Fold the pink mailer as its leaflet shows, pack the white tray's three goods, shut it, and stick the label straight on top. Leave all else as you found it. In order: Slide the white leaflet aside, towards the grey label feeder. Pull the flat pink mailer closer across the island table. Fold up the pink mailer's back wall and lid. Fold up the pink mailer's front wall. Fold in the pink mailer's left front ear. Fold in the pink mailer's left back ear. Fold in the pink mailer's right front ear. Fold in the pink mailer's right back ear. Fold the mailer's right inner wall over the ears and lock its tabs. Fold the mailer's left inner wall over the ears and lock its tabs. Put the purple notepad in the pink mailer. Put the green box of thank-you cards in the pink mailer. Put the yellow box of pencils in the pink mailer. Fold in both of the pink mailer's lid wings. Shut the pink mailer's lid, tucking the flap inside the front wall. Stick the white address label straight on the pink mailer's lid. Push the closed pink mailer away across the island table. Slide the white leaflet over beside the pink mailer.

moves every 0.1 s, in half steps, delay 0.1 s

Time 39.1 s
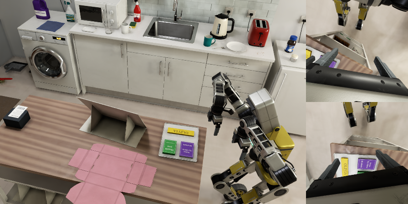C541 R598802540500600500512500401110e614761609 L622793489500600500513500401110e650754424

hold
R500496500 L500496500
R500488500e500488500 L500488500e500488500
R500474500e500472500 L500474500e500472500
R500462500e500460500 L500462500e500460500
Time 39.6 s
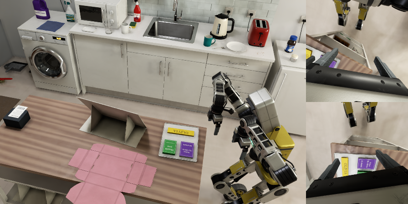C541 R597800540500600500512500401110e614760609 L622791489500600500513500401110e650753424

R500454500e500456500 L500454500e500456500
R500444500e500454498 L500444500e500454502
R500448500e500454498 L500448500e500456502
R500456500e500456500 L500456500e500458500
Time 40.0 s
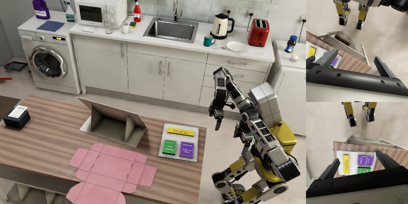C541 R597789540500600500512500401110e614751609 L622780489500600500513500401110e650744424

R500460500e500458500 L500460500e500458500
R500458500e500458500 L500460500e500458500
R500458500e500458500 L500458500e500458500
R500458500e500458500 L500458500e500458500
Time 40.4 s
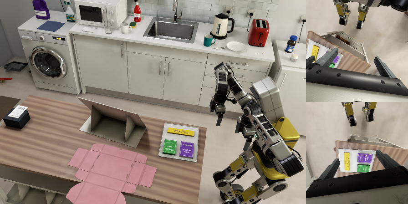C541 R598780540500600500512500401110e614741609 L622771489500600500513500401110e650735424

R500460500e500458500 L500458500e500458500
R500460500e500458500 L500460500e500458500
R500460500e500458500 L500460500e500458500
R500458500e500458500 L500460500e500458500
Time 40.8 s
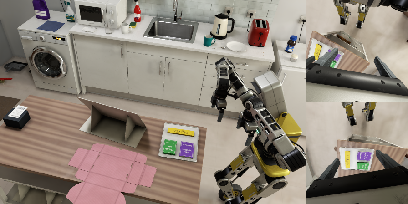C541 R598771540500600500512500401110e614732609 L622762489500600500513500401110e650726424

R500458500e500458500 L500458500e500458500
R500462500e500460502 L500462500e500458500
R500470500e498462502 L500470500e500460498
R500482500e498474502 L500482500e498474498
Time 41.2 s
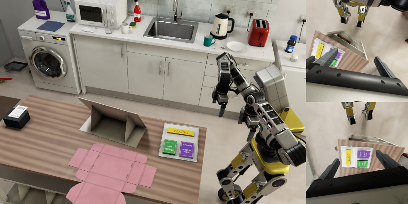C541 R598763540500600500512500401110e614723609 L622754489500600500513500401110e650717424

hold
hold
hold
R500498500
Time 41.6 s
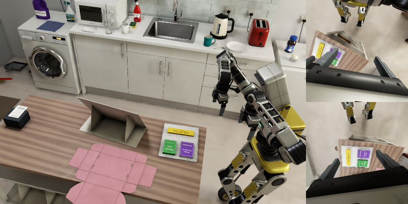C541 R597762540500600500512500401110e614720609 L622753489500600500513500401110e650714424

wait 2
R498500502500502500500
R498500502500508502500
R494502503499514504500
R492504503499518504500e495508505
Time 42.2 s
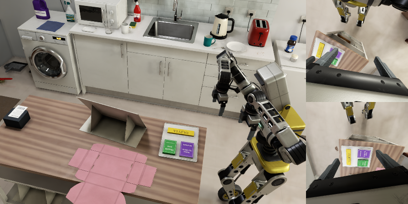C541 R597762540500600500510500400110e614720609 L622753489500600500513500401110e650714424

R489506505497524506500e493512507
R487506506497530506500e495512509
R485506508497536508500e495512509
R483506508495542509500e494514511
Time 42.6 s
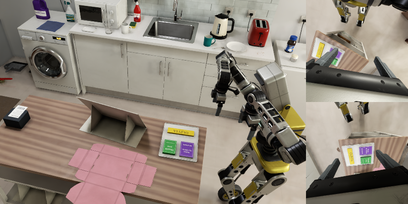C541 R595763541496600499493498400110e613722611 L622753489500600500513500401110e650714424

R479508509492546511500e496516514
R477510509492550511500e496516514
R476508511491556511500e494518513
R476508511489560511500e496518516
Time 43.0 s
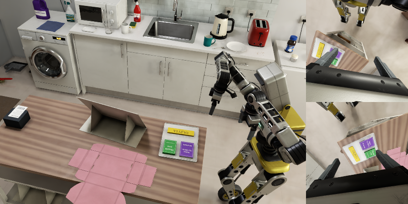C541 R591764543487599497460492409110e612725614 L622753489500600500513500401110e650714424

R474508513486562512500e496522518
R472506512482564514500e498522518
R470506512480566514500e497524520
R472504514478568513500e497524520
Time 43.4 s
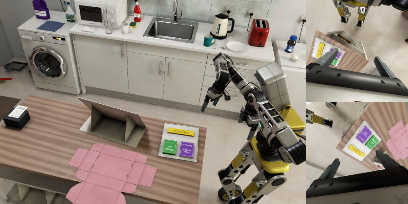C541 R585766546477597495425479437110e611730617 L622753489500600500513500401110e650714424

R472504514474570513500e499524520
R472504514472570512500e501524522
R472502514470570512500e500524518
R472500514468568512500e502524518
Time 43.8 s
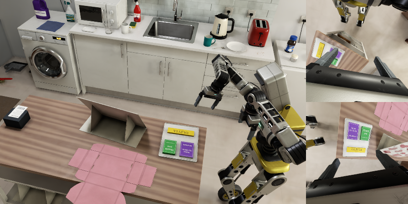C541 R579767549464593492408464486110e611735621 L622753489500600500513500401110e650714424

R472500516466566514500e504522519
R474498517464564513500e504522517
R476496517464562511500e504522517
R478496515464558509500e504520515
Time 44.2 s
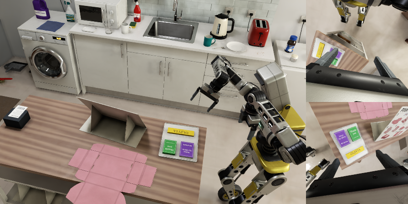C541 R573767552452587491418459540110e612740625 L622752489500600500513500401110e650714424

R480496516464554509500e504518515
R482494516464552511500e506518517
R484494516464548509500e506516513
R484494514467542508500e505516511
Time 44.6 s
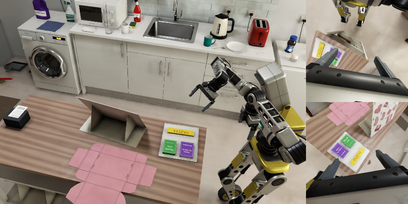C541 R568766556441580490446470579110e613744629 L622752489500600500513500401110e650714424

R486494512471536508500
R489496511475532507500
R491496509477528507500
R493496507479522505500
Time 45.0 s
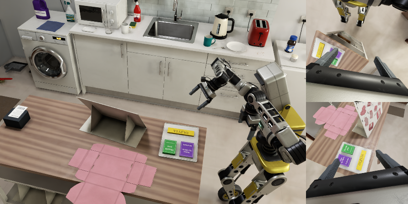C541 R566765559434575491472487595110e614746631 L622753489500600500513500401110e650714424

R495496507483516504500
R495496505490512503500
R497498504494508501500
hold
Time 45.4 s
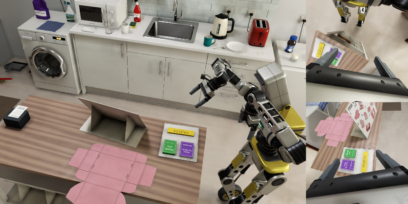C541 R564764560430571491486499599110e615748632 L622753489500600500513500401110e650714424

hold
hold
hold
L498500498500496500500
L494502497500490502500
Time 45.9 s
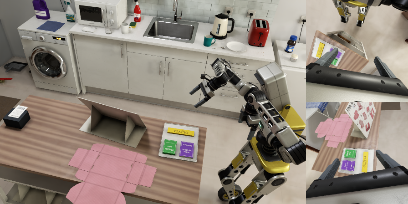C541 R564764560430571491487500599110e615748632 L622753489500600500513500401110e650714424

L489504494499484504500e497506496
L487508494501478506500e493512493
L483508492501472506500e491514491
L479510489501466508500e491512491
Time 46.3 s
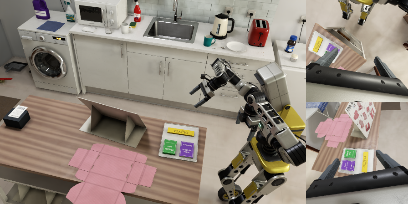C541 R564764560430571491487500599110e615748632 L619754487497600500526501404110e649715423

L475510489501460510500e489514489
L473512488502456512500e489518489
L470512486506450513500e490520487
L466514485508446513500e490522485
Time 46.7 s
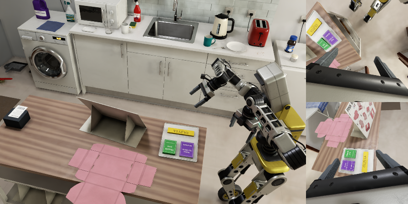C541 R564764560430571491487500599110e615748632 L614756485489599499554505416110e647718421

L464514483508442515500e490522485
L464514483510438515500e490524485
L462512483514434516500e490526483
L460514481518432518500e490528483
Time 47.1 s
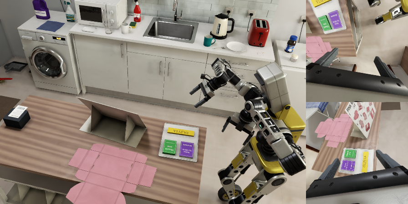C541 R564764560430571491487500599110e615748632 L606759481479598500583518448110e645723417

L460514481520430519500e492530481
L460512481522430519500e492530483
L460510479524430519500e494530483
L460508479526430520500e494530483
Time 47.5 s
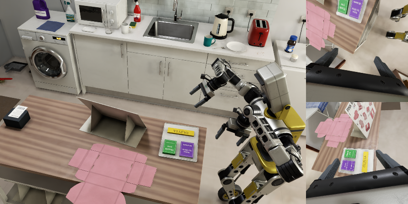C541 R564764560430571491487500599110e615748632 L598762477465594500594535499110e643729414

L461508477530430520500e496530483
L463508477532432520500e498530484
L467506477532434520500e500528486
L469506478532436520500e500528486
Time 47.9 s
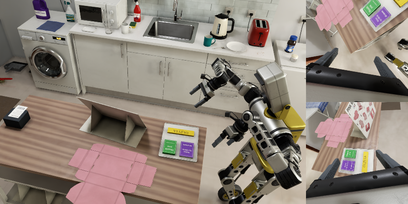C541 R564764560430571491487500599110e615748632 L589763472453588498575541552110e642735410

L469504478534438519500e500526488
L471502478534444519500e502526488
L475502479532448518500e504522488
L478500481530452518500e504520488
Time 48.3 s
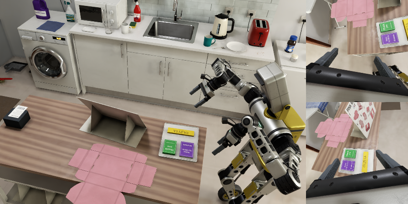C541 R564764560430571491487500599110e615748632 L583764467442581496538532587110e642741407

L480500481530456516500e503520490
L484500482528462516500e505520491
L486500484524466513500e503516492
L488500486521472511500e503512494
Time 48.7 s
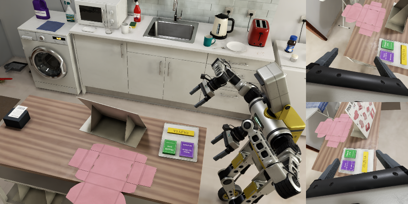C541 R564764560430571491487500599110e615748632 L579764463434575493506514599110e643746405

L489498489517478510500e503510496
L493498491513482508500e501510496
L495500493511486506500
hold
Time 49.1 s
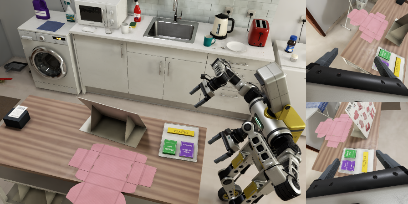C541 R564764560430571491487500599110e615748632 L577764461431571491490502599110e643748404

L498500500502498502500
hold
L500500500
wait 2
B500500498
B500500493
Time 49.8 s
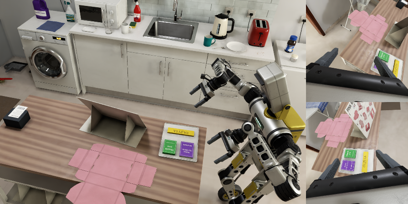C541 R564764560430571491487500599110e615748632 L577764461430571491488500599110e644749404

B500500488
B500500482
B500500476
B500500470
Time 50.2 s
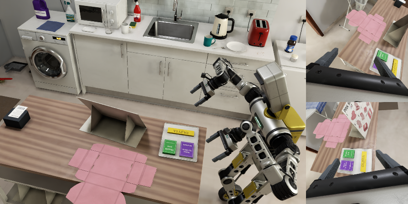C541 R565764564430571493490500600110e618748634 L575764464429571493491500600110e640749405

L500500502 B500500465
R500500502 B500500460
B500500455
B500500450
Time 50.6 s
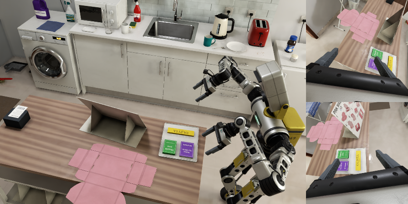C541 R570764576430571501501500600110e630748640 L569764476429571501501500600110e628748410

B500500446
B500500442
L500500502 B500500437
B500500433
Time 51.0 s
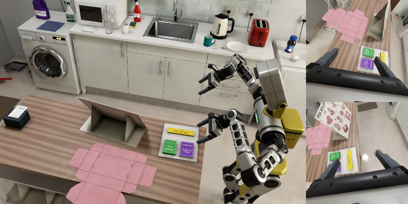C541 R579764593431571512516500599110e649748647 L563764494430571512517500599110e610748420

B500500429
R502500500500502500500 B500500426
B500500424
B500500421
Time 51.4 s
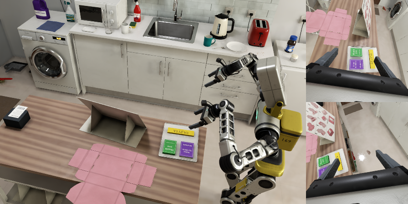C541 R596764613435571526537500593110e675748651 L559764520434571526537500593110e590748437

B500500418
R500500502 B500500416
B500500415
B500500414
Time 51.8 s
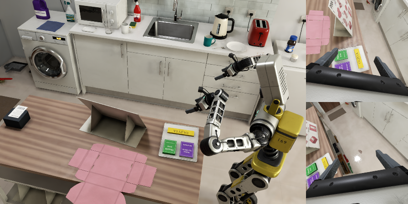C541 R620764631443571541559500581110e706748649 L561764549442571541558500581110e571748462

B500500413
B500500413
B500500413
B500500413
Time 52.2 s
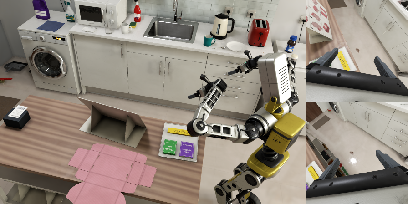C541 R649764643455571555577500563110e737748639 L572764579455571554577500564110e559748492

B500500413
B500500415
B500500416
B500500418
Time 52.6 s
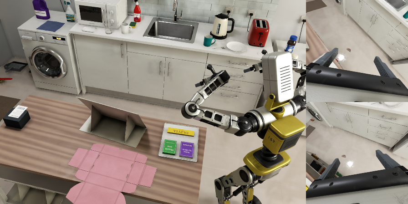C541 R680764648471571564591500541110e764748621 L589764606470571564591500542110e555748525

B500500420
B500500423
B500500426
B500500429
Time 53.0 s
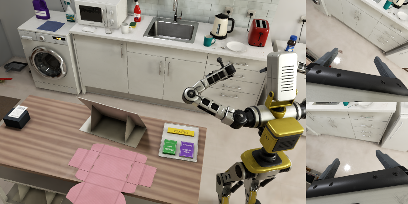C541 R710764644487571569598500519110e785748598 L611764625486571569598500519110e559748555

B500500432
B500500436
B500500440
R498500500 B500500444
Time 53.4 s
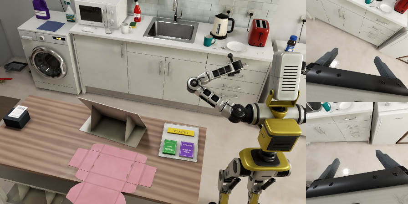C541 R733764636501571570600500498110e797748576 L633764637501571571600500499110e567748579

B500500449
B500500454
L498500500 B500500459
B500500464
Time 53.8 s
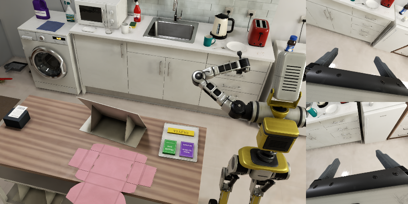C541 R750764627512571569599500483110e804748557 L651764644512571570599500483110e577748596

B500500469
B500500475
B500500481
R498500502 L498500500 B500500486
